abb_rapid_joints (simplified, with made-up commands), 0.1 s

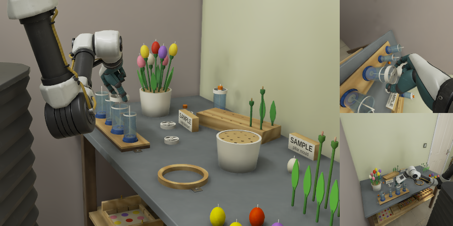R joints 0 14 119 12 -72 -39, 462 -302 140, 30 -40 -87, 81 59 1, 34, tips 22 10 125, 22 80 126, 6 37 68, -10 34 64, -20 35 58. Torso joints 443. Base. Camera -1010 -578 523, 96 8 -29, 9 -100 1
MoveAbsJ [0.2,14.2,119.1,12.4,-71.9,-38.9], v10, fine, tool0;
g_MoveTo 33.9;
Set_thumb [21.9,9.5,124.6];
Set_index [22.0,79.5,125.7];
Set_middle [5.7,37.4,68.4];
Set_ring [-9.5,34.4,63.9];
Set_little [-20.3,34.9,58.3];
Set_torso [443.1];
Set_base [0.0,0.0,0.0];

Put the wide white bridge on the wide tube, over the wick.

MoveAbsJ [-0.4,13.5,117.9,11.8,-69.9,-39.0], v60, fine, tool0;
g_MoveTo 19.1;
Set_thumb [21.8,14.9,124.5];
Set_index [21.6,74.8,125.1];
Set_middle [5.7,36.6,69.2];
Set_ring [-9.8,34.3,63.6];
Set_little [-19.6,35.0,58.5];
